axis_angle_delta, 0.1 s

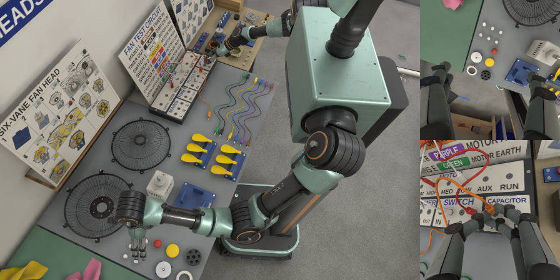R 379 -616 874, 67 2 -74, -23 -95 -23, 0, tips 0 -7 144, 12 13 147, -12 -3 141. L 530 340 1080, 0 0 -100, 0 -100 0, 126, tips 0 75 145, 12 -74 147, -12 -74 147. Base. Camera 355 581 2070, -1 -51 -86, -100 -5 5

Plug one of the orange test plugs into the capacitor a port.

right position: 0.0 0.0 -0.5; thumb: 0.0 2.4 -1.4; index: 0.0 -3.5 -2.2; middle: 0.0 -1.3 -0.8
left position: 0.0 0.0 0.0
base: 0.0 0.0 0.0
